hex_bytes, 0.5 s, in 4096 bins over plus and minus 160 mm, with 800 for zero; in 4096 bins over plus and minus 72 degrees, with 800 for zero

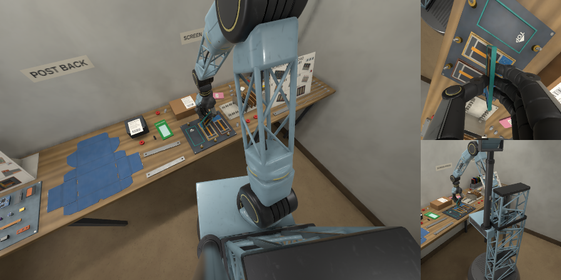R -17 685 605, 7 100 -2, -84 7 54, 2, tips 0 -14 175, 30 11 178, 0 11 177, -30 10 177. Base. Camera 805, 0 85 53, 100 0 0

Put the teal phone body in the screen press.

BAE9027F48CD740313FFF800800800800800800800800800800800800800800800
